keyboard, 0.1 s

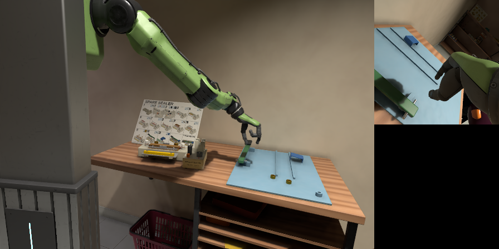R 314 277 1040, 11 99 -8, 98 -12 -16, 19, tips 15 23 125, 15 70 126, 6 43 74, -10 40 66. Base. Camera 1235, 1 20 98, 100 -4 0

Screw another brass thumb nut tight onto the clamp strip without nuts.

B 9 0 -2.5
